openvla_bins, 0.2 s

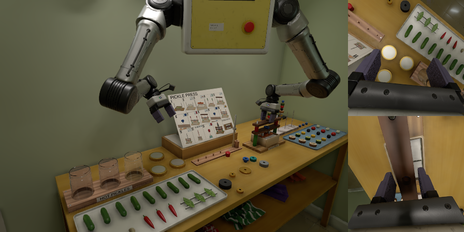R 565 19 1323, -15 97 21, -56 -26 79, 46. L -36 1 1016, 52 85 -6, -50 25 -83, 94. Base. Camera 594, 0 -95 -31

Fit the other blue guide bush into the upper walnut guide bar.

123 118 119 127 124 128 133 128 128 128 128 128 128 255 128 128 128
